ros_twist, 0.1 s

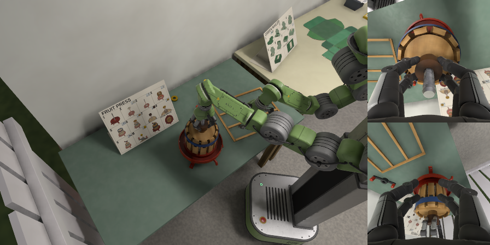R 425 -138 203, 33 2 -94, -16 99 -3, 39, tips 19 -27 147, 18 28 146, -18 27 147, -18 -27 146. L 623 -92 205, 0 -1 -100, 88 48 0, 32, tips 19 23 146, 18 -24 146, -18 -25 146, -18 25 146. Base. Camera 628 590 1220, 7 -56 -83, -99 -13 0

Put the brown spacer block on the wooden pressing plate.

right_twist: {linear: {x: 0.009, y: -0.008, z: -0.001}, angular: {x: 0.00, y: 0.00, z: 0.00}}
right_gripper: {position: 0.050}
right_thumb: {thumb_x: 0.000, thumb_y: -0.040, thumb_z: 0.000}
right_index: {index_x: 0.000, index_y: 0.050, index_z: 0.000}
right_middle: {middle_x: 0.000, middle_y: 0.040, middle_z: 0.000}
right_ring: {ring_x: 0.000, ring_y: -0.040, ring_z: 0.000}
left_twist: {linear: {x: -0.001, y: -0.001, z: -0.008}, angular: {x: 0.00, y: 0.00, z: 0.00}}
left_gripper: {position: 0.018}
left_thumb: {thumb_x: 0.010, thumb_y: 0.070, thumb_z: 0.020}
left_index: {index_x: -0.010, index_y: -0.100, index_z: 0.040}
left_middle: {middle_x: -0.010, middle_y: -0.100, middle_z: 0.040}
left_ring: {ring_x: -0.010, ring_y: 0.100, ring_z: 0.040}
cmd_vel: {linear: {x: 0.000, y: 0.000}, angular: {z: 0.00}}
